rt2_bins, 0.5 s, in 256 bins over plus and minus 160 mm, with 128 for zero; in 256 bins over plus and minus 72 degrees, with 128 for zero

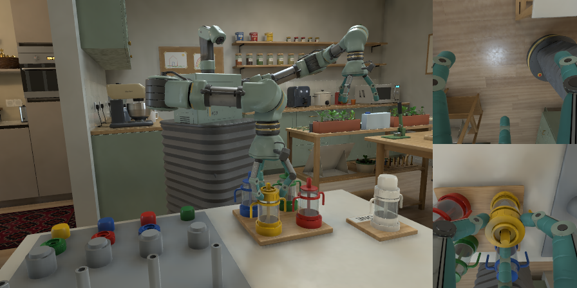R 577 -299 122, 1 0 -100, -86 -52 0, 49, tips 0 -32 145, 28 17 145, -28 17 145. L 525 340 336, 0 0 -100, 0 -100 0, 142, tips 0 82 147, 71 -41 147, -71 -41 147. Base. Camera 1006 -870 373, -72 67 -17, 68 73 -4

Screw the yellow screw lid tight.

0 128 128 128 128 128 27 193 128 128 128 128 128 128 128 128 128 128 128 128 128 128 128 0 128 128 128 128 128 128 128 128 128 128 128 128
